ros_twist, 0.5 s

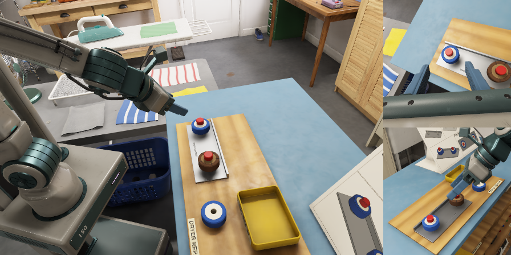R 421 194 1054, 32 60 -74, 77 -61 -17, 61. Camera 642 -294 1419, -27 71 -65, 96 27 -10

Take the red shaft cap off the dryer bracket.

twist: {linear: {x: 0.134, y: -0.122, z: -0.079}, angular: {x: -0.18, y: -0.20, z: -0.39}}
gripper: {position: 0.048}
